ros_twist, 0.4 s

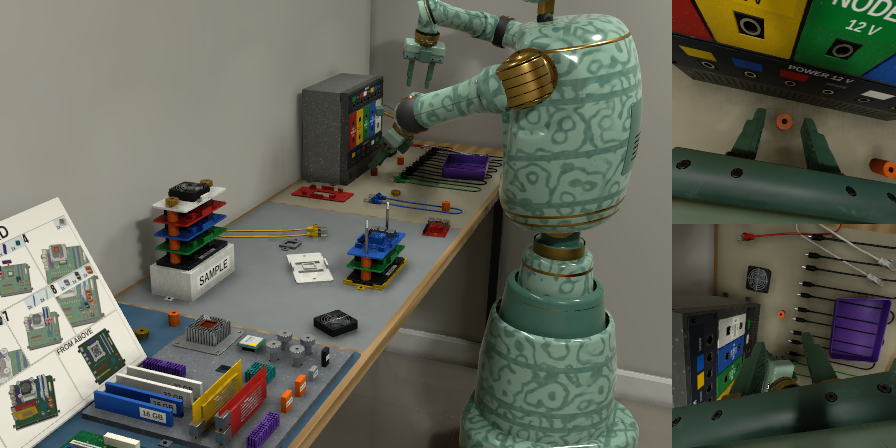R 471 -277 249, 18 -14 -97, -91 -39 -12, 41. L 542 -139 39, 59 1 -81, 0 -100 -1, 42. Base. Camera -250 2050 698, 36 -87 -34, -92 -39 1

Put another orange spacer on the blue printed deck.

right_twist: {linear: {x: 0.000, y: 0.000, z: 0.000}, angular: {x: 0.00, y: 0.00, z: 0.00}}
right_gripper: {position: 0.041}
left_twist: {linear: {x: 0.002, y: -0.002, z: -0.037}, angular: {x: 0.00, y: 0.00, z: 0.00}}
left_gripper: {position: 0.042}
cmd_vel: {linear: {x: 0.000, y: 0.000}, angular: {z: 0.000}}
